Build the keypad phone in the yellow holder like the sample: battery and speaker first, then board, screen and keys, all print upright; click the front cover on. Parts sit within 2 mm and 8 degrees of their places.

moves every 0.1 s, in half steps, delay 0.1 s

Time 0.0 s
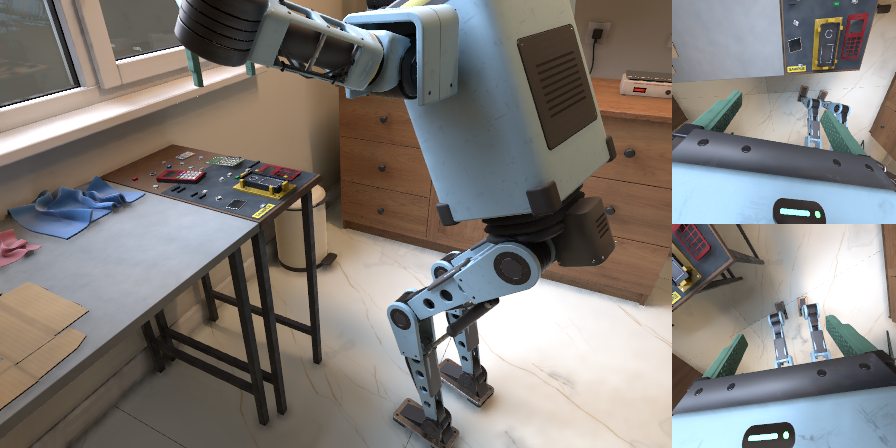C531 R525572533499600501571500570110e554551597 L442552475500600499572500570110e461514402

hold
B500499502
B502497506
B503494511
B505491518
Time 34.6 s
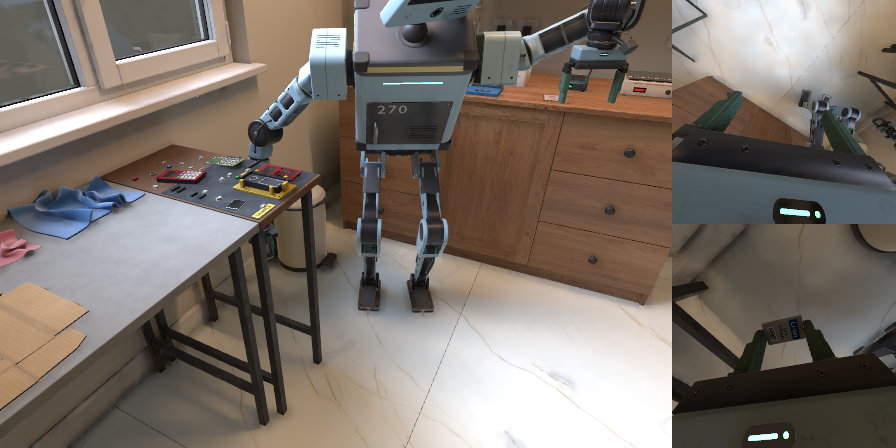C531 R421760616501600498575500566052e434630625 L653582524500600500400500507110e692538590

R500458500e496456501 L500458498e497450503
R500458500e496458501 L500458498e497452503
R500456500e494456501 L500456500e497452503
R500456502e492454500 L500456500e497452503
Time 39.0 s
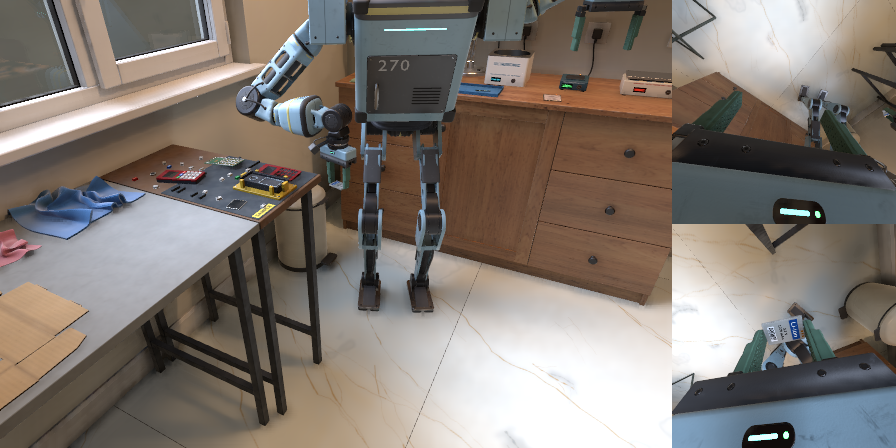C531 R499652562500600500426500567052e431600605 L653552524501600501400501507110e690502591

R557432430500452500500e533494368
R554432427500454500500e529470359
R553432425502456500500e531452360
R553430425502456500500e533436368
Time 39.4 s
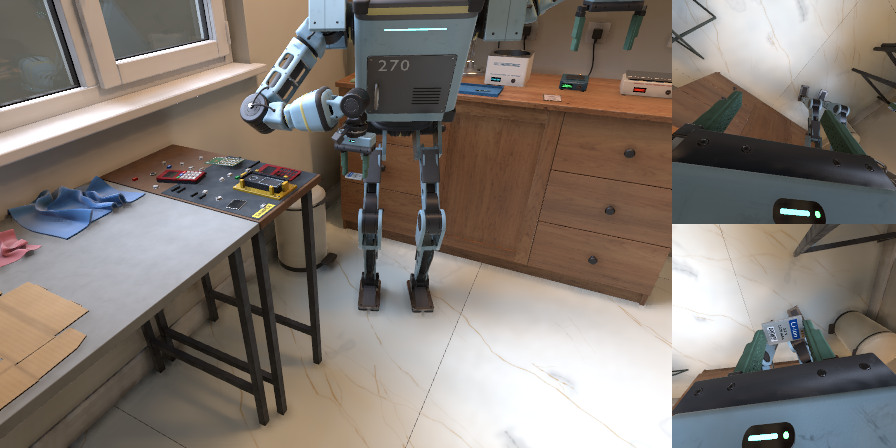C531 R511637548500600500407500537052e439600579 L653552524501600501400501507110e690502591

R553430425500458498500e535422376
R553432423500460498500e536412388
R553434423500464500500e542412403
R553434423500466500500e547410416
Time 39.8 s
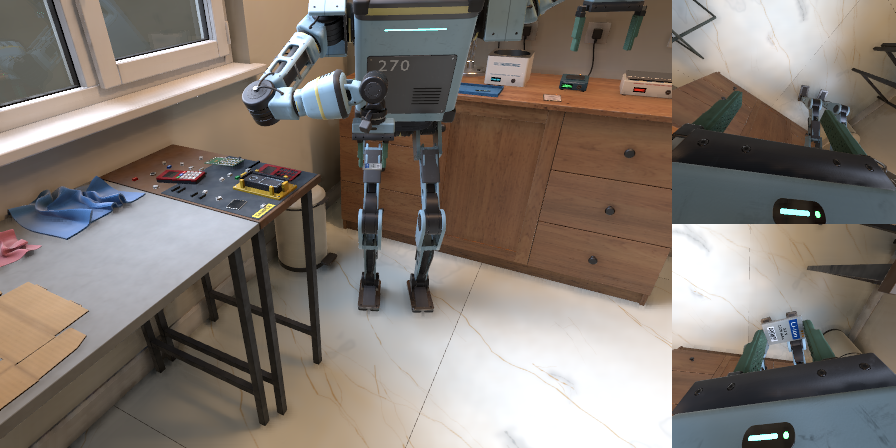C531 R522623532500600500400500506052e447584552 L653552524501600501400501507110e690502591

R549440430500470498500e546426437
R541450440500476498500e541450457
R528466456500484498500 L500500500
R518478473500490500500
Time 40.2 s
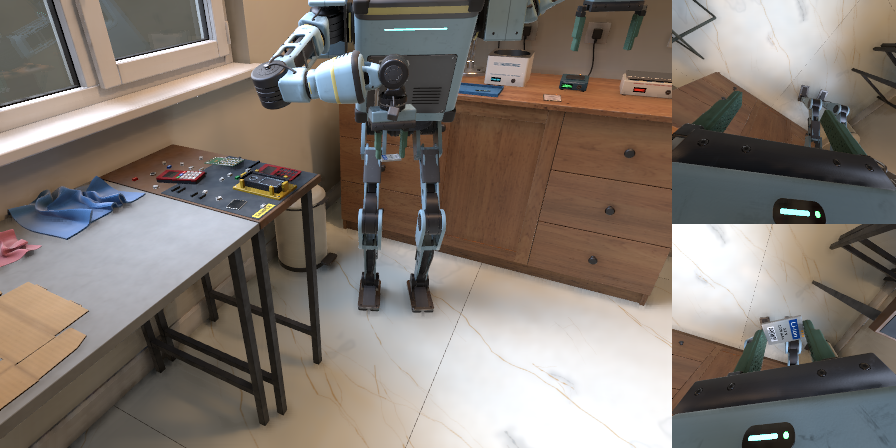C531 R532611518500600500401500486052e457569538 L653552524501600501400501507110e690502591

R511486485
R506492490500498500500
R503498495
hold
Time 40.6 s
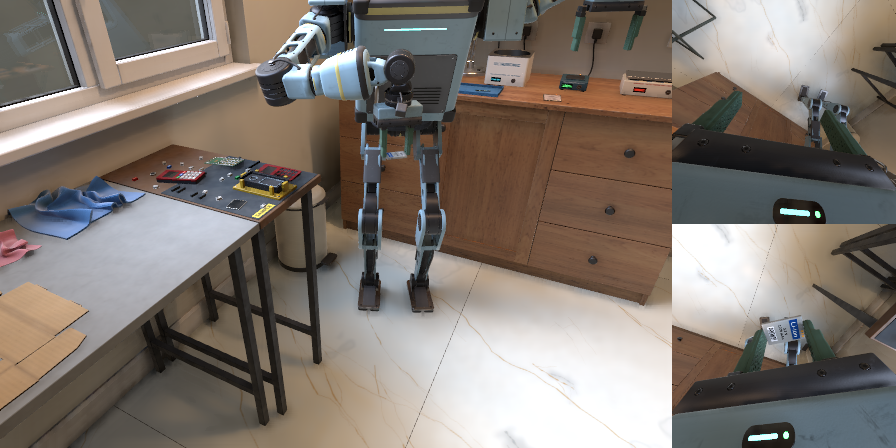C531 R534608515500600500402500482052e460566535 L653552524501600501400501507110e690502591

R500500500
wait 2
B502500496
B507499486
B513498472
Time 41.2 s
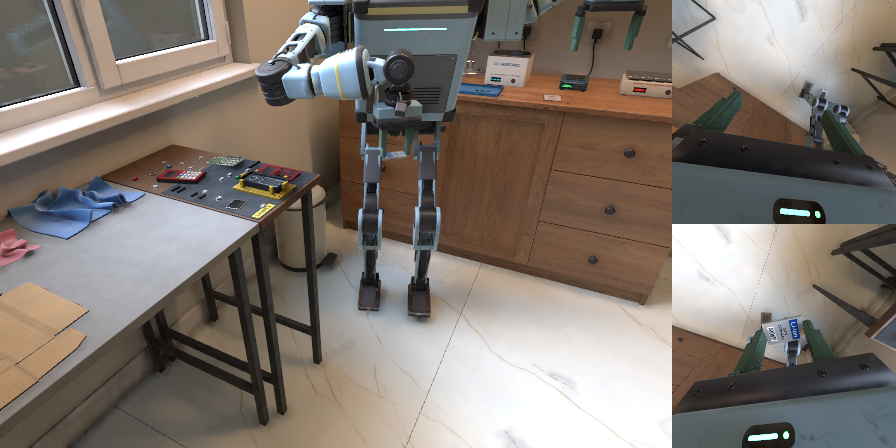C531 R533608515500600500401500483052e460566535 L652552523501600501400500508110e690502590

R499502496 B519496459
B524495448
B529494440
B532493432
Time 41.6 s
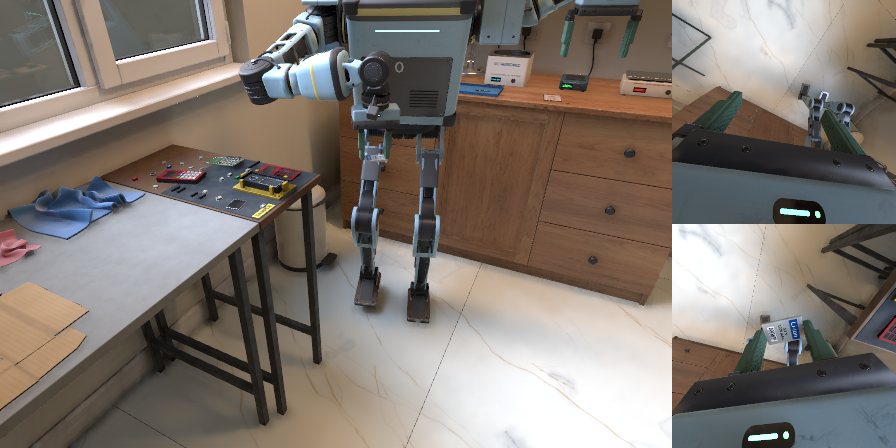C531 R517608510500600500400500496052e449566539 L636552502501600501402501521110e684502568

B534492427
B535492424
B535492423
B534492425
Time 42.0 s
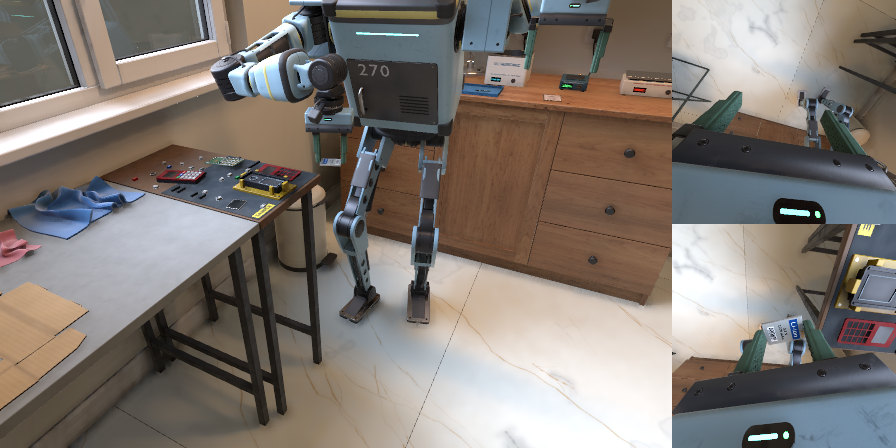C531 R489608506500600500402500518052e429566549 L603552473501600501409501541110e665502528

B533493429
B530494436
B526495445
B520496455
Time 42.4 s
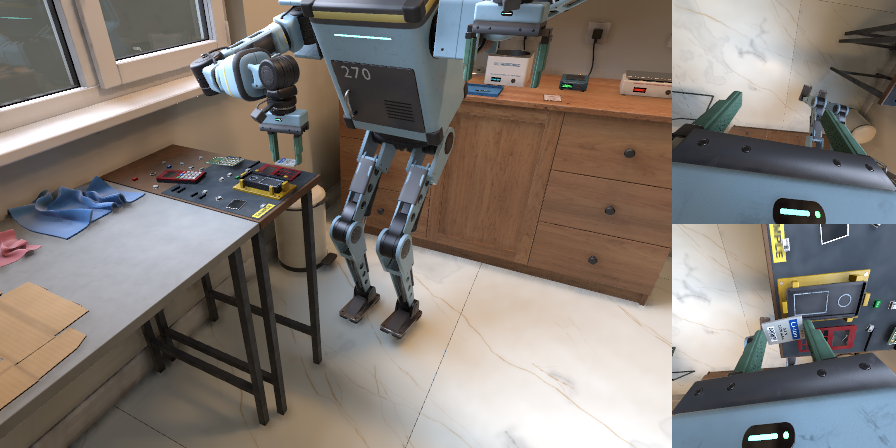C531 R462609509500600500407500538052e412566564 L567552453501600501419501559110e638502493

B515497466
B509498479
hold
hold
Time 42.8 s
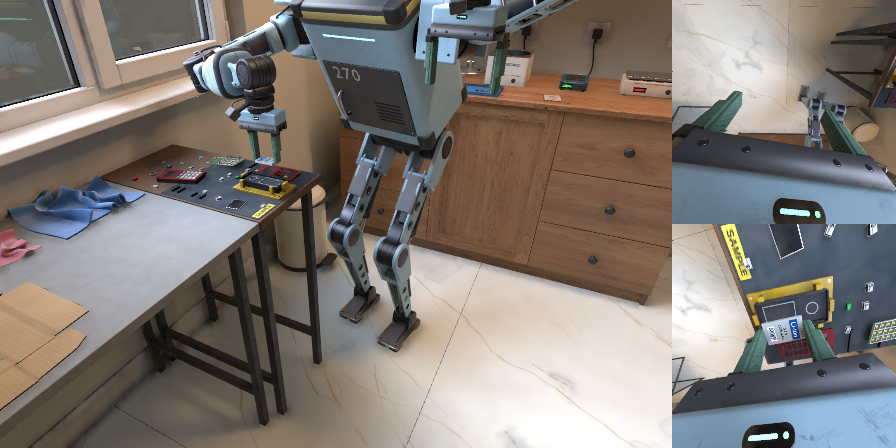C531 R451609512500600500411500546052e405566573 L551552447501600501425501566110e621502478

B500500500
R498504499
R493512496
R495532495498504500500
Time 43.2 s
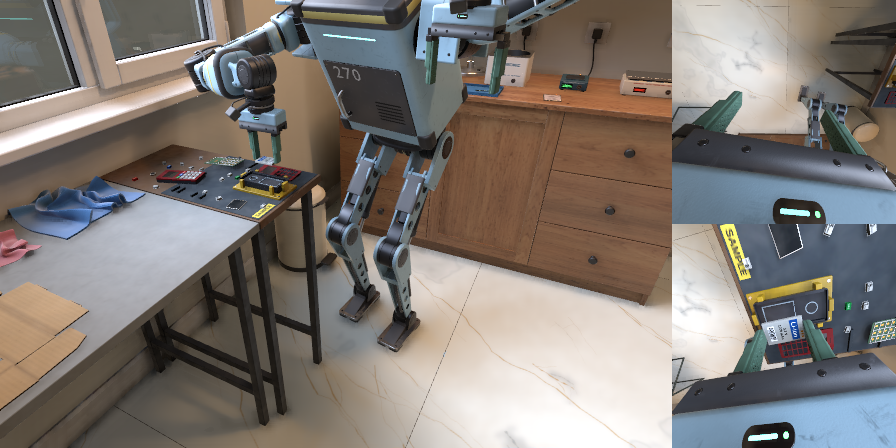C531 R451609512500600500411500546052e405566573 L551552447501600500425501566110e622502478

R500548498497508503500
R500544500497506503500
R498530500
R498518499
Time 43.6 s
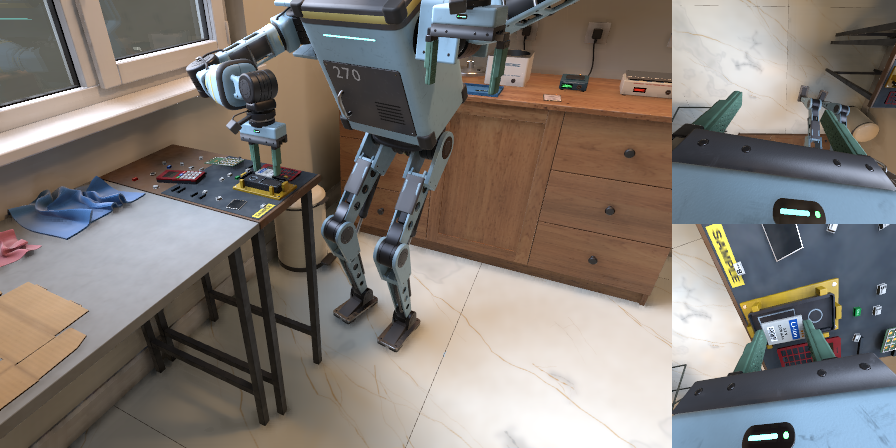C531 R451617512499600498413500549052e406570574 L551552447501600500425501566110e621502478

R500510500
hold
hold
hold
hold
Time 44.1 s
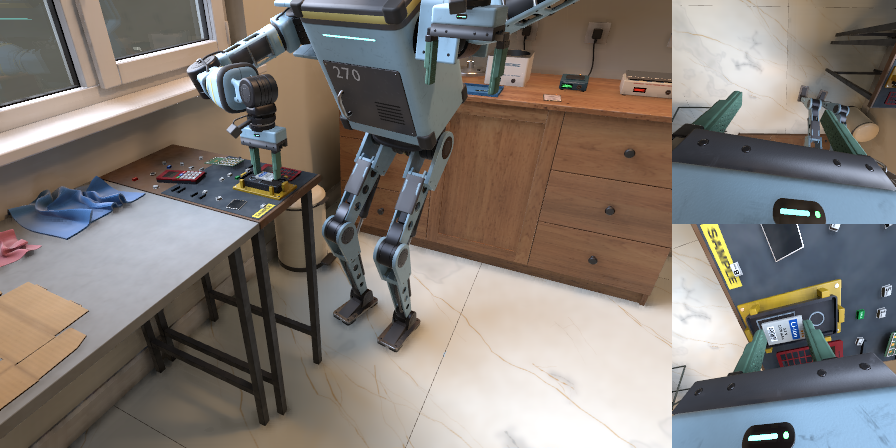C531 R451619512499600498413500549052e406571575 L551552447501600500425501566110e621502478

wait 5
R502500500
hold
hold
hold
R507504496
R515506492500498500500
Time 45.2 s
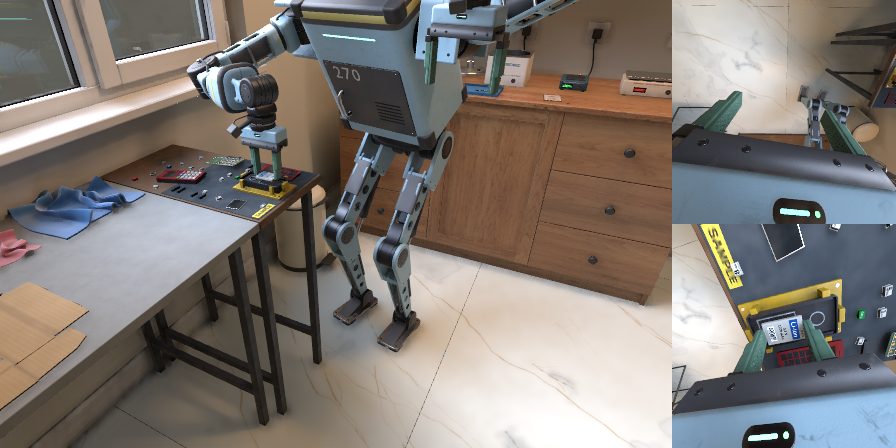C531 R451619512499600498413500549052e406571575 L551552447501600500425501566110e621502478

R511510493
R504512499
R500512502
R500510500
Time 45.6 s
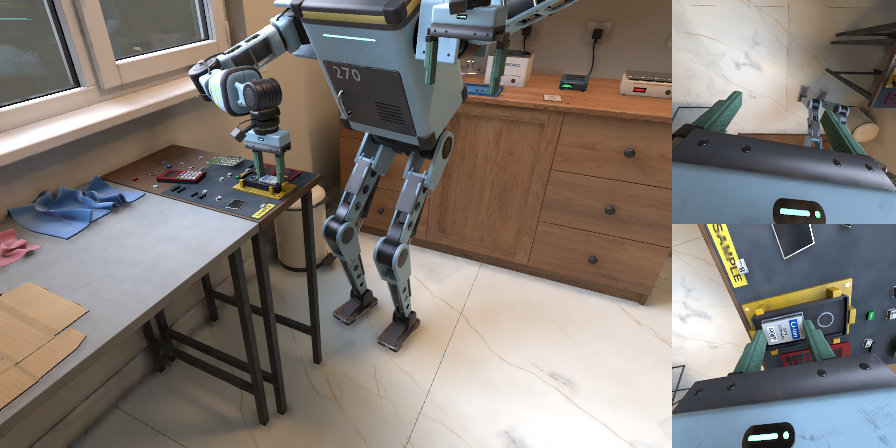C531 R453622511499600498412500548052e407572573 L551552447501600500425501566110e621502478

R500508498
R500506500
hold
R500502500
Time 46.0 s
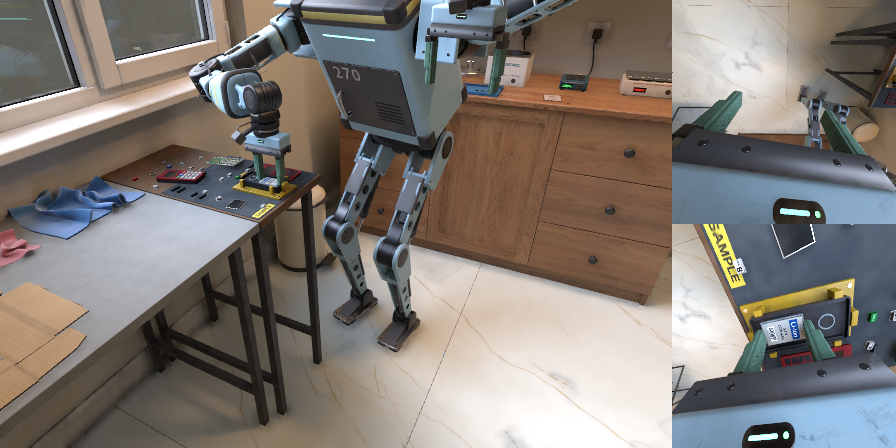C531 R453623511499600498412500548052e408573574 L551552447501600500425501566110e621502478

hold
hold
R500502500500500500505
hold
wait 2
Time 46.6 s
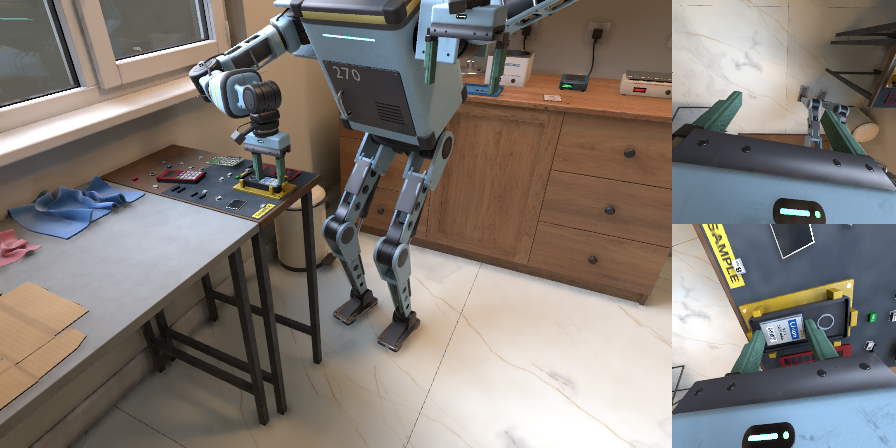C531 R452623511499600498412500548057e407573574 L551552447501600500425501566110e621502478

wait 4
R502492500
R502482500
R501474498
R501476498
R502486500
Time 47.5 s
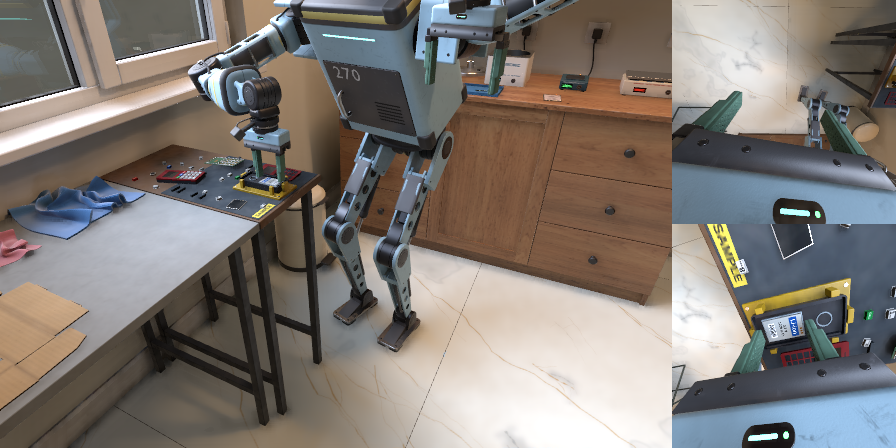C531 R453620511499600498412500548057e407572573 L551552447501600500425501566110e621502478

R500496500
hold
hold
Re496490501
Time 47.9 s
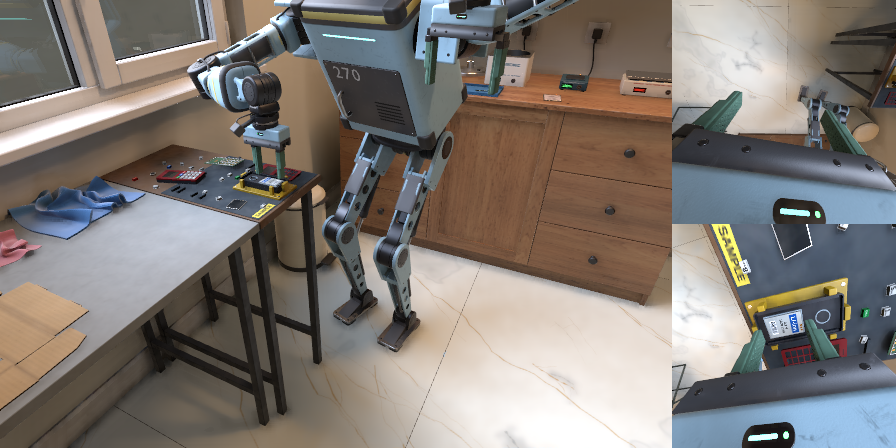C531 R453618511499600498412500548057e407571573 L551552447501600500425501566110e621502478

Re489468497
Re485448491
Re485442491
Re489440490
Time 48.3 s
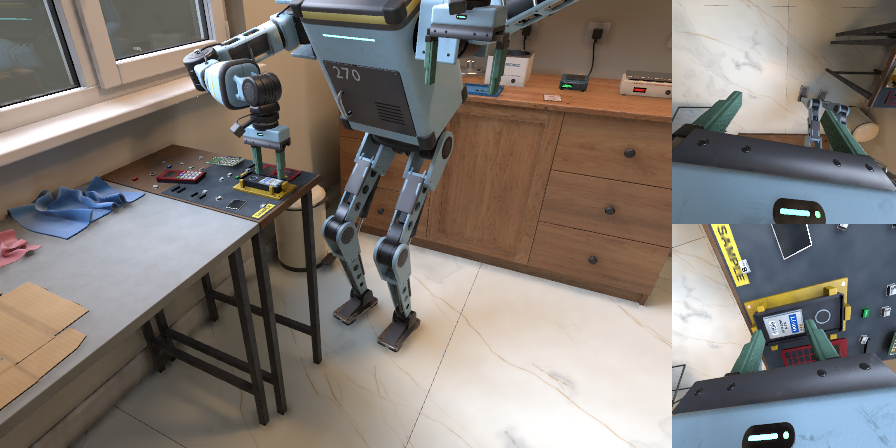C531 R453618511499600498412500548057e405565572 L551552447501600500425501566110e621502478

R500498500e492442492
Re496450491
hold
hold
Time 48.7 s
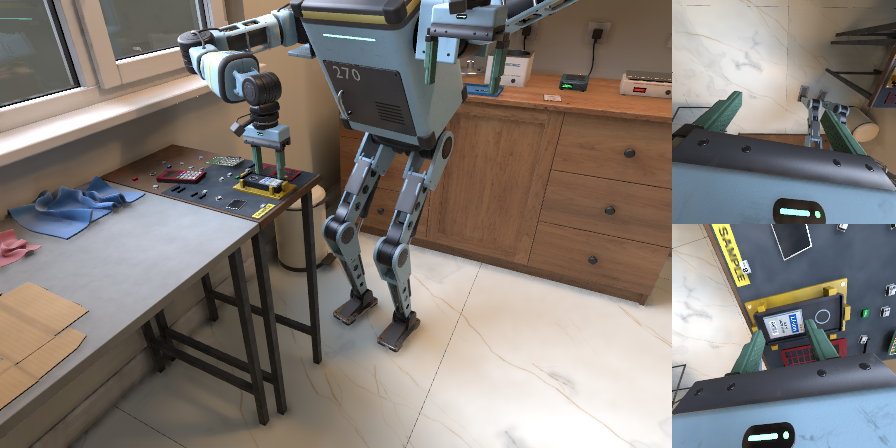C531 R453618511499600498412500548057e404553570 L551552447501600500425501566110e621502478

R500500500
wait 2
R496488501498500500469
R486478503498502500500
R460478514500508500500
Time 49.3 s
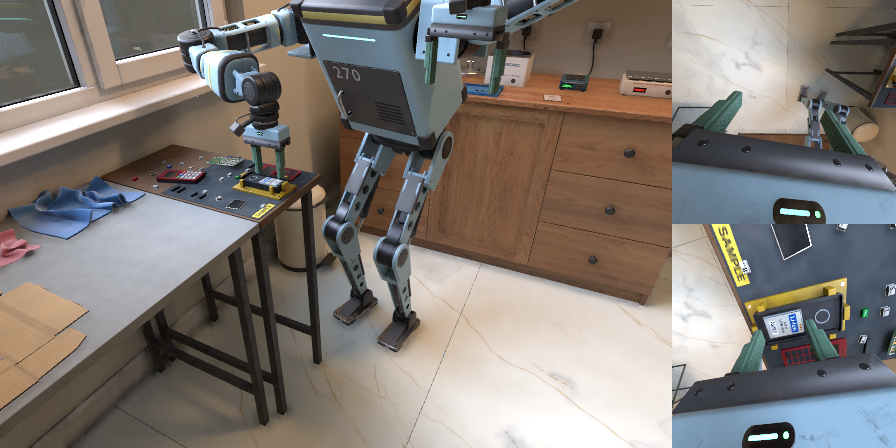C531 R453617511499600498412500548055e403552570 L551552447501600500425501566110e621502478

R432488523501516498500
R405496534500526498500e465486573
R392500539500534500500
R386500541500538500500
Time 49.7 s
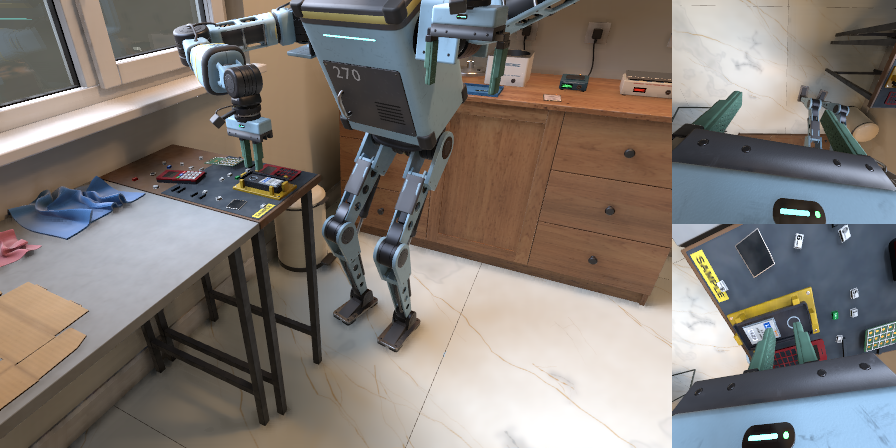C531 R439614515499600498418501558026e398549581 L551552447501600500425500566110e621502478

R386500541502540500500
R385500541502544500500
R386502541500544500500
R386504541500544500500
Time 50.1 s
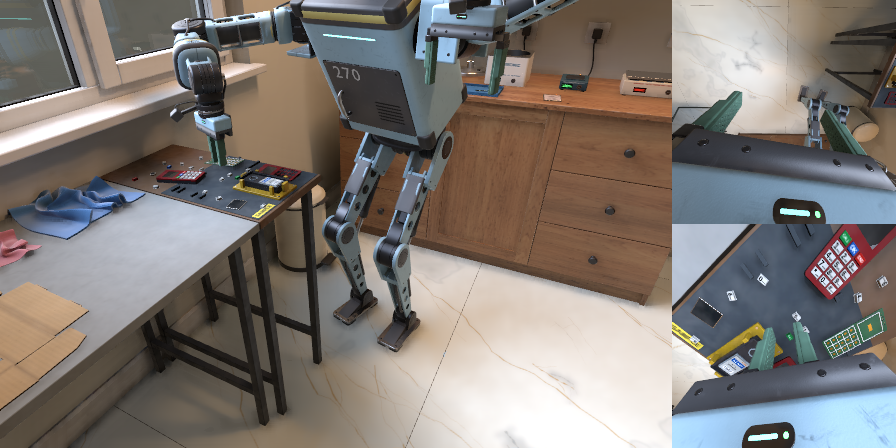C531 R415614524499600499439501579026e393548598 L551552447501600500425500566110e621502478

R386508541500544500500
R386518541502544500500e497500538
R388526540502542500500e499502529
R392530537500538502500e500504525
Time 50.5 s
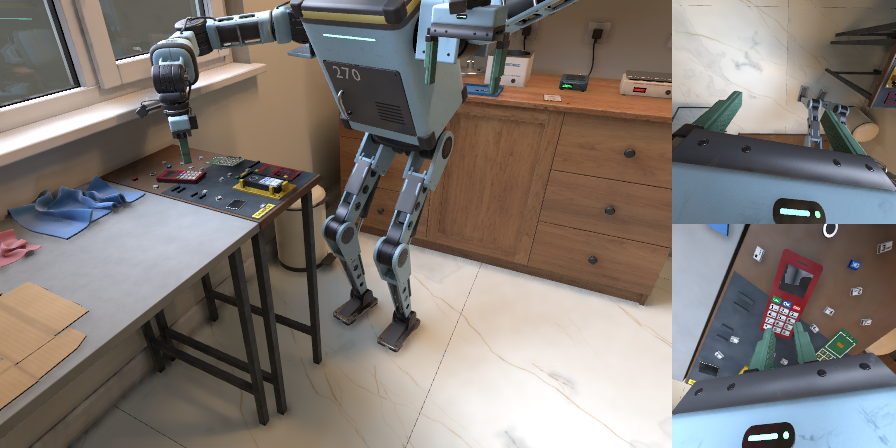C531 R390616532500600499468501595026e391548609 L551552447501600500425500566110e621502478

R396530538500534502500
R413528532500524500500
R436522524500516500500
R462518512500510502500
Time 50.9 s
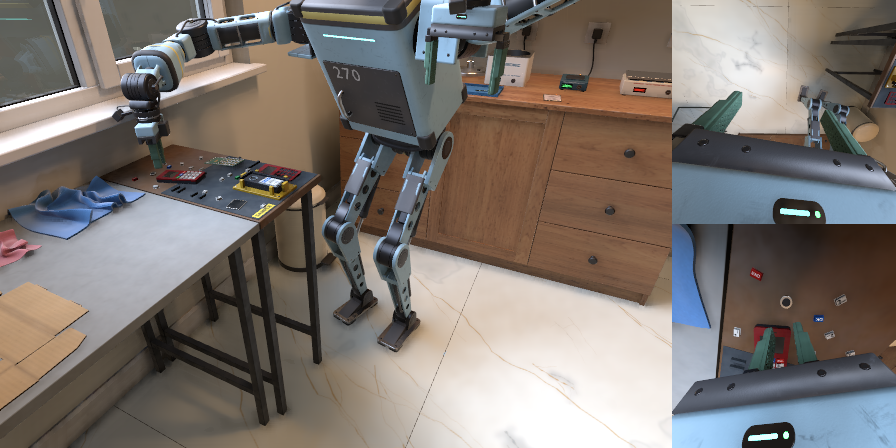C531 R369623540501600499493501600026e391550612 L551552447501600500425501566110e621502478

R481516505
R492512502500502502500
R496508501
R500504500
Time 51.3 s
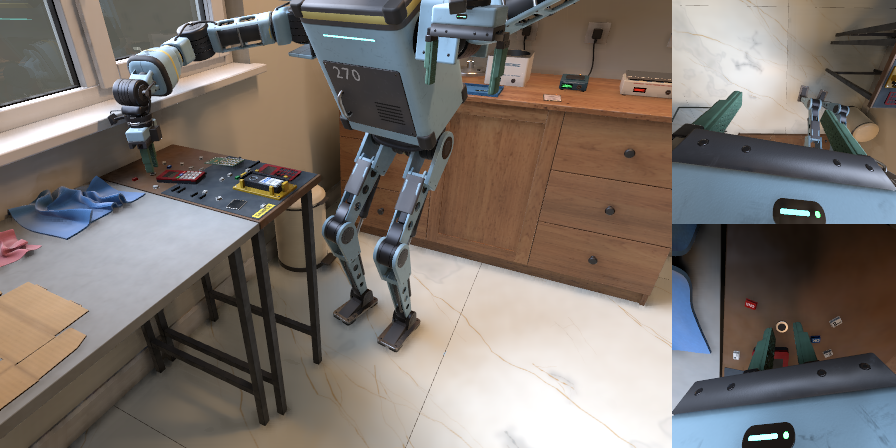C531 R363626542500600500498500600026e391552612 L551552447501600500425501566110e621502478

hold
hold
hold
hold
R499506496
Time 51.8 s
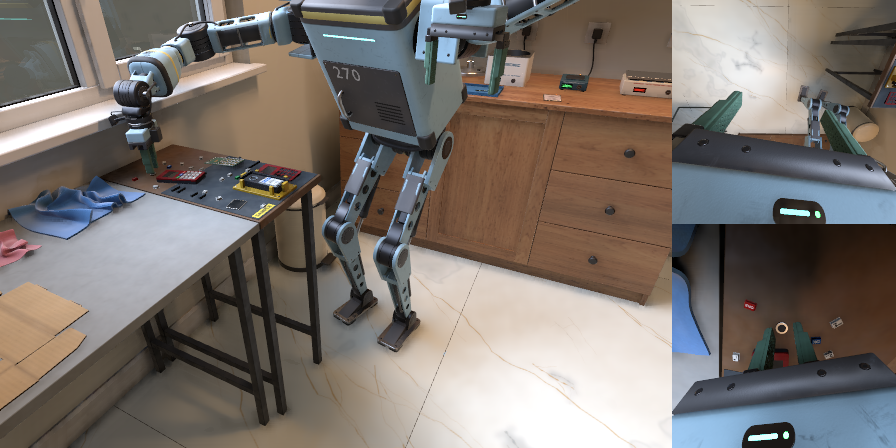C531 R363627542500600500498500600026e391552611 L551552447501600500425501566110e621502478

R499512494
R501514496
R501512498
R500506500
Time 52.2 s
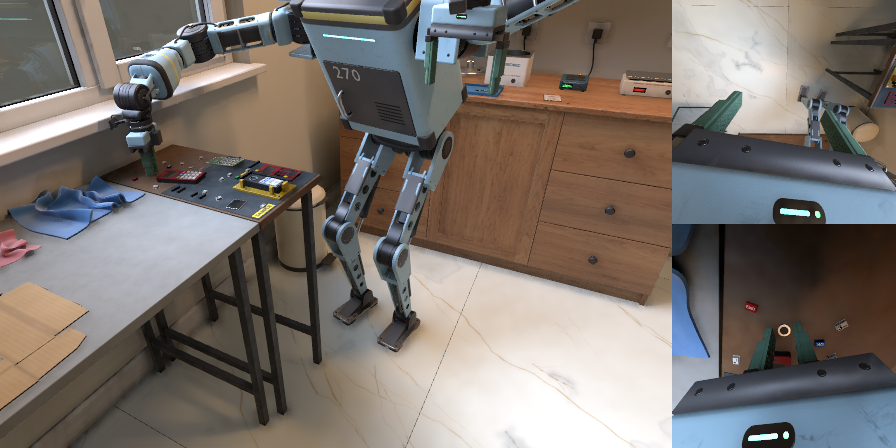C531 R363629541500600500498500600026e392553610 L551552447501600500425501566110e621502478

hold
hold
R500500500500500500497
R500500500500500500496
hold
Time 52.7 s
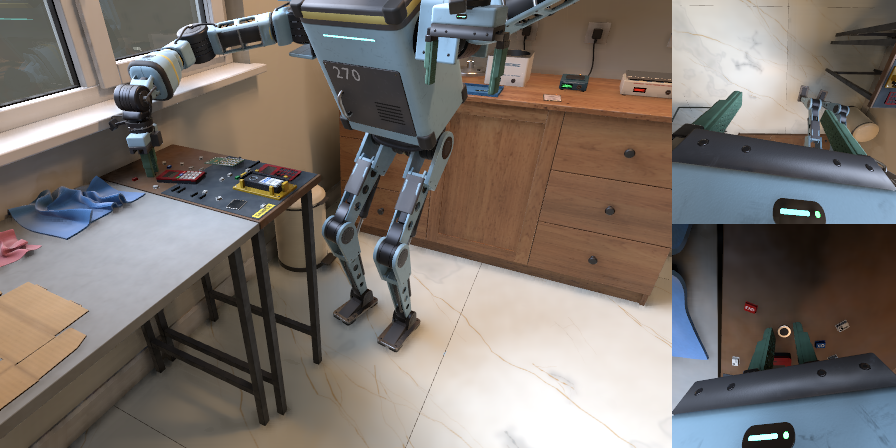C531 R363629541500600500498500600024e392553610 L551552447501600500425501566110e621502478

R500500500500500500497
hold
R500500500500500500497
hold
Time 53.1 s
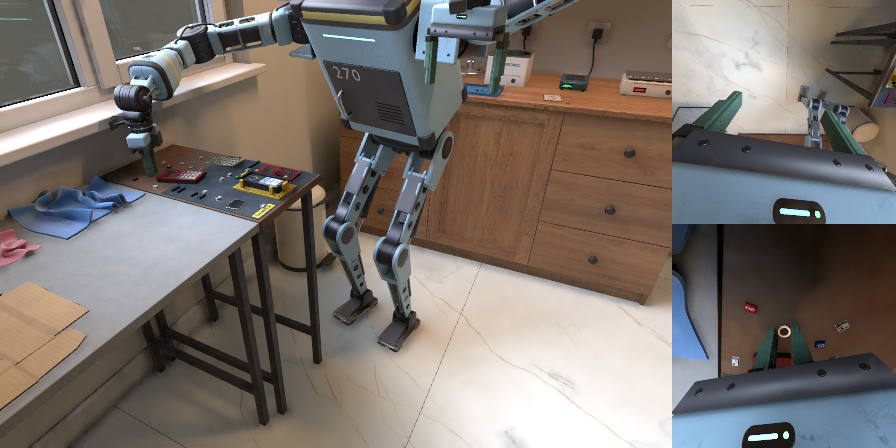C531 R363629541500600500498500600019e392553610 L551552447501600500425501566110e621502478

hold
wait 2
R502486500
R510472498
R534462489
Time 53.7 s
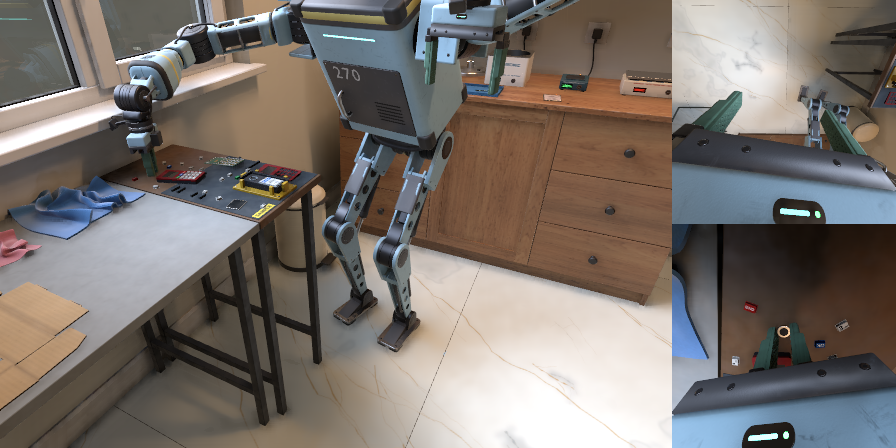C531 R363627541499600500498500600017e392552611 L551552447501600500425501566110e621502478

R563460480
R585456470
R601458467500500498500
R613468464e500484482
